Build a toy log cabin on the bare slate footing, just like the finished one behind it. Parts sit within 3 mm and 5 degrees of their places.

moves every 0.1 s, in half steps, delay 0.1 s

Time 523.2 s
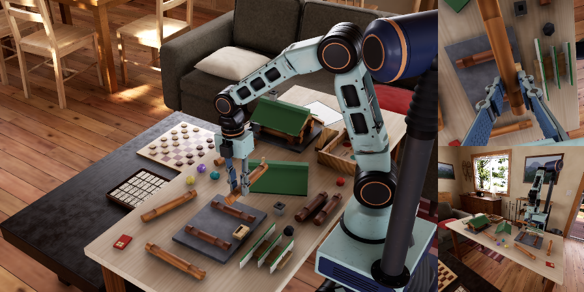C533 R505732547509599495582490443026e562612516

B500522500
B500520500
B500519499
B500517499
B500514500
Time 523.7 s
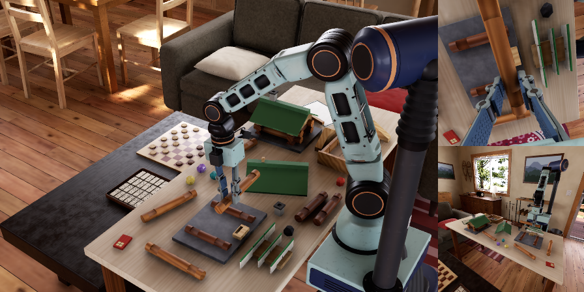C533 R499732539509599495582490443026e556612507

B500511501
B500509500
B500506500
B500504500
hold
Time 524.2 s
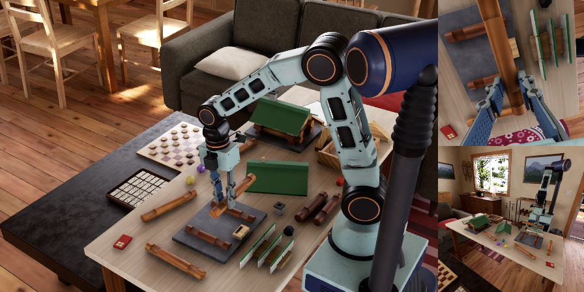C533 R497732536509599495582490443026e553612504

hold
hold
R500526500
R502554500
R502580500
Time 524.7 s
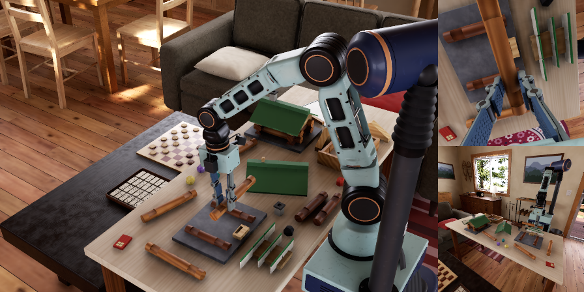C533 R497740536509599494582489444026e550614505

R502586500500500500500
R502574500
R500548500
R500524500
hold
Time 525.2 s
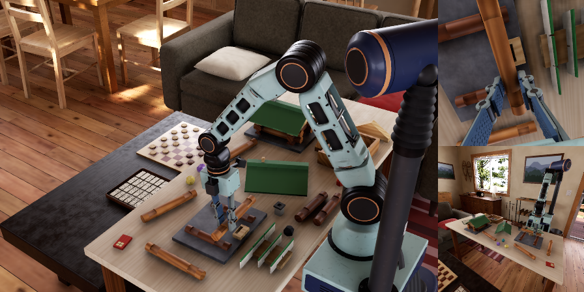C533 R497755536509599494582489444026e540619509

hold
hold
R498512499500498500500
R496524499
R496526499502498501500
R496522501
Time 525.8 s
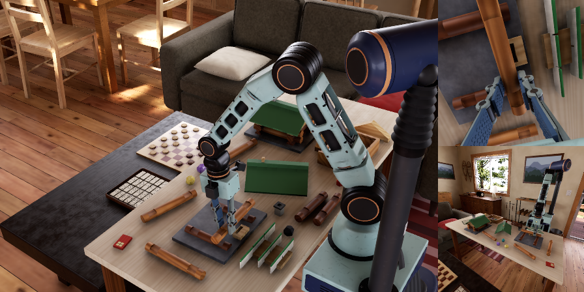C533 R496759536508600495583490444026e537620509

R498520499
R498518500
R500512500
R500510500
R500506500
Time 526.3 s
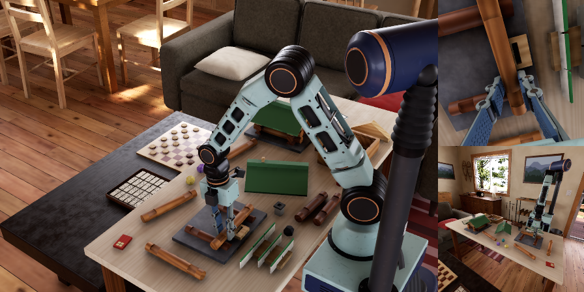C533 R496763536508600495583491445026e534622510

R500502500
hold
hold
R500502500500500500514
hold
hold
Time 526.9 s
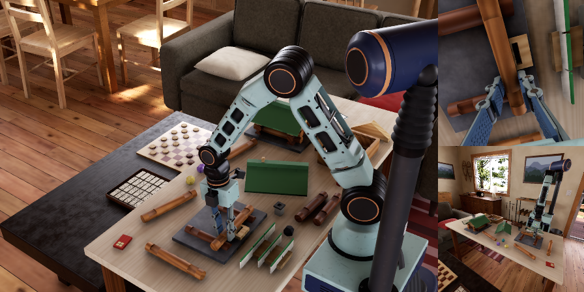C533 R496763536508600495583491445034e534623511

hold
hold
hold
R500474500
R501448506
R503434530
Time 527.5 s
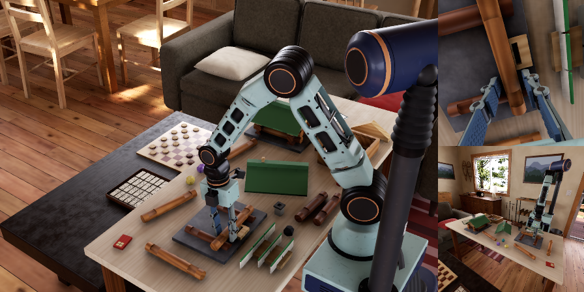C533 R496760536508600495583491445040e538620509

R506438558500502500500
R509458586500506502500
R513480602500506502503
R515492610502506501500
R513494610502506501500
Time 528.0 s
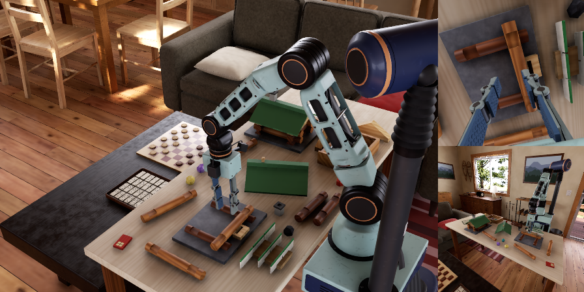C533 R499748559506600496580493441043e541620516

R512494608502506501500
R512494608502506501500
R512494608502506501500
R513494610502506501503
R513494610502506501500
